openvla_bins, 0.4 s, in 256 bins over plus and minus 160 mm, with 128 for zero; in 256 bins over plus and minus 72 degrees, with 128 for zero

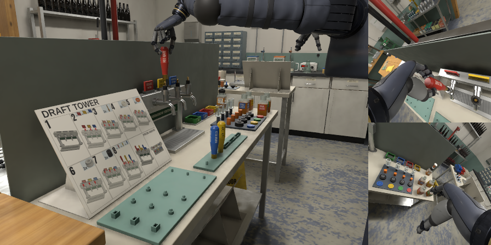R 632 -378 1421, 0 97 26, -65 -19 73, 96, tips 15 -12 123, 21 106 124, 4 106 125, -13 107 122, -28 104 102. L -76 -279 1086, 1 97 26, 95 -9 30, 24, tips 15 -27 124, 24 -66 125, 5 -66 125, -10 -43 55, -22 -42 51. Base. Camera 1233, 0 -97 -26

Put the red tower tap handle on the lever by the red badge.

128 128 128 128 128 128 255 128 128 128 128 128 128 128 128 128 128 128 128 128 128 128 128 133 128 128 128 129 26 128 128 128 128 128 128 128 128 128 128 128 128 128 128 128 128 128 128
